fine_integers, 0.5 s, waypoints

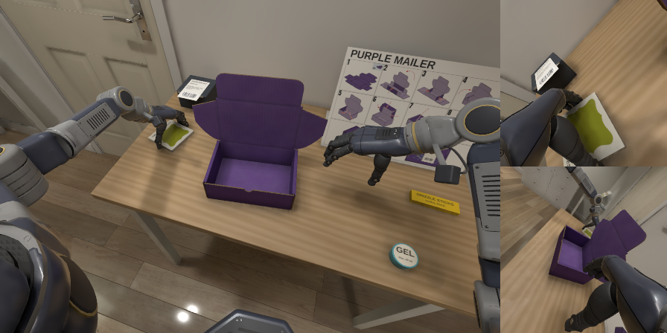R 476 -135 947, 3 13 -99, 25 96 14, 89, tips 15 -5 125, 21 99 125, 4 99 125, -12 100 122, -28 100 105. L 641 399 791, 2 -1 -100, -93 35 -3, 96, tips 15 19 119, 21 -108 123, 4 -107 124, -12 -105 121, -28 -102 103. Base. Head 12 52. Camera 107 16 1385, 60 13 -79, 21 -98 0
47607,-13452,94681,4005,30921,2106,8924,1470,-536,12452,2066,9889,12526,375,9888,12537,-1245,9999,12176,-2797,9953,10483,64120,39932,79146,-17753,25725,-307,9600,1507,1854,11935,2070,-10847,12289,393,-10737,12415,-1223,-10548,12118,-2826,-10202,10341,0,0,0,2099,9060

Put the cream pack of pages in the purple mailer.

47639,-13416,94678,4019,30925,2086,8881,1475,-536,12454,2062,9894,12523,376,9879,12517,-1240,9964,12172,-2790,9967,10476,64005,39949,80785,-17796,25777,-213,9002,1517,-338,12466,2066,-9520,12635,401,-10055,12512,-1223,-10196,12226,-2829,-10156,10389,-5,4,4,2095,9059
